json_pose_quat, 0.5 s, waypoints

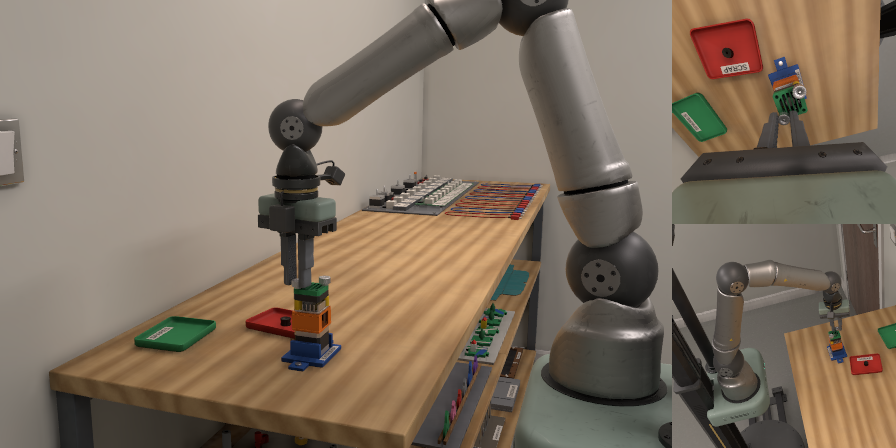R 474 70 127, 0 0 -100, -97 23 0, 16. Camera 59 998 414, 35 -92 -20, -93 -36 0
{"arm": {"position": [0.474, 0.070, 0.127], "rotation": [0.000, 0.619, -0.785, 0.000], "gripper": 0.016}}

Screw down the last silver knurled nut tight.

{"arm": {"position": [0.473, 0.070, 0.127], "rotation": [-0.001, 0.214, -0.977, -0.001], "gripper": 0.028}}
